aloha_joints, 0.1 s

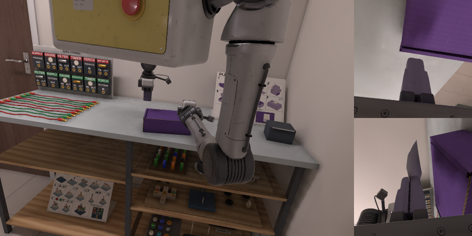R joints -1 4 -37 97 -42 -14 134, 470 37 129, 88 47 -10, -9 -5 -99, 0. L joints 86 45 -123 104 77 -56 2, 466 253 133, 0 0 -100, -88 -48 0, 0. Torso joints 602. Base. Camera -394 -296 415, 86 38 -34, 43 -90 10
[1.497, 0.784, -2.142, 1.814, 1.343, -0.984, 0.039, 0.00, -0.020, 0.068, -0.649, 1.698, -0.727, -0.241, 2.345, 0.00, 0.602, 0.000, 0.000, 0.000]

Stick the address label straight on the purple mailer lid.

[1.497, 0.784, -2.142, 1.814, 1.343, -0.983, 0.039, 0.00, -0.077, -0.053, -0.617, 1.635, -0.815, -0.181, 2.303, 0.01, 0.602, 0.000, 0.000, 0.000]
